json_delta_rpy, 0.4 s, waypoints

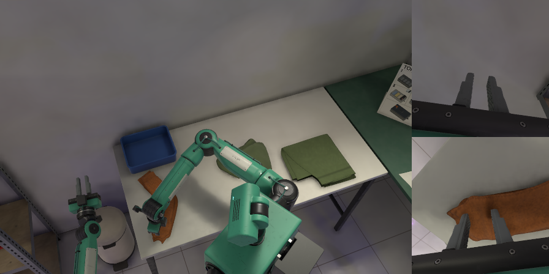R 463 116 25, 0 0 -100, 48 -88 0, 34. L 696 244 386, 80 -58 17, 60 80 -8, 22. Base. Camera -149 489 1650, 39 -45 -80, -77 -64 -1

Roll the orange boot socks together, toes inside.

{"right": {"position": {"x": 0.0, "y": 0.0, "z": -8.0}, "rotation": {"roll": 0.0, "pitch": -0.2, "yaw": 0.7}, "grip": 0.29}, "left": {"position": {"x": 0.1, "y": 0.1, "z": -0.1}, "grip": 0.21}}
